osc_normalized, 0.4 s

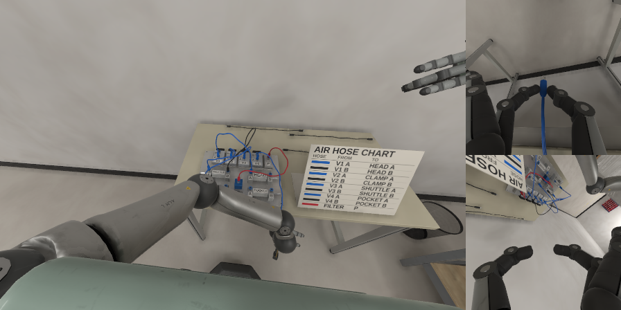R 561 -391 1365, 20 76 -62, -72 54 44, 30, tips 0 -25 129, 23 103 129, 0 23 130, -23 102 129. L 365 -189 756, 40 -14 -91, 34 94 0, 10, tips 0 15 145, 23 -99 132, 0 -13 146, -23 -103 129. Base. Head 6 49. Camera 132 4 1555, 65 7 -76, 10 -99 0

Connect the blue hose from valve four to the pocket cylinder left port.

[0.000, 0.000, 0.000, 0.000, 0.000, 0.000, 0.52, 0.000, 0.000, 0.000, 0.000, 0.000, 0.000, 0.000, 0.000, 0.000, 0.000, 0.000, 0.000, 0.000, 0.000, 0.000, 0.000, 0.000, 0.000, 1.00, 0.000, -0.034, -0.017, 0.000, 0.025, 0.023, 0.000, 0.062, -0.030, 0.000, 0.022, 0.019, 0.000, 0.000, 0.000, 0.000, 0.000]
